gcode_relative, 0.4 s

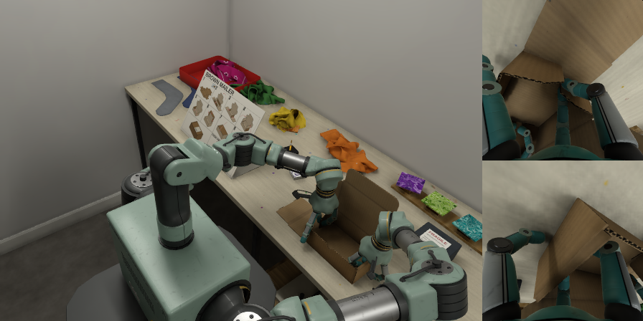R 584 -137 21, 7 16 -98, 0 99 16, 28, tips 0 -38 140, 10 9 134, -11 9 134. L 591 59 38, 10 -1 -100, 38 93 3, 67, tips 0 7 145, 88 -62 132, -9 -5 146. Base. Camera -149 -433 984, 48 61 -63, 80 -60 3

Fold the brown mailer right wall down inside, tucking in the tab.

T1 G91 G1 X-0.2 Y0.0 Z-0.4 A0.2 B0.1 C0.0 S18.6
T1 M100 (thumb) 0.0 6.1 -3.0
T1 M100 (index) -6.2 -3.5 -2.9
T1 M100 (middle) 4.0 -2.4 -2.8
T2 G91 G1 X0.0 Y0.0 Z0.0 A0.0 B0.0 C0.0 S51.7
